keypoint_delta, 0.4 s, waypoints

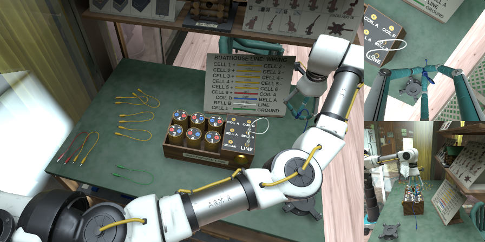R 401 688 563, 11 99 9, 98 -10 -19, 8, tips 0 -11 198, 10 1 200, -8 5 200. Base. Camera 992, -3 78 62, 100 3 0

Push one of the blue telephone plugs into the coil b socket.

R483557509507500499492502502t500502499i491500497m512494495 B500500500
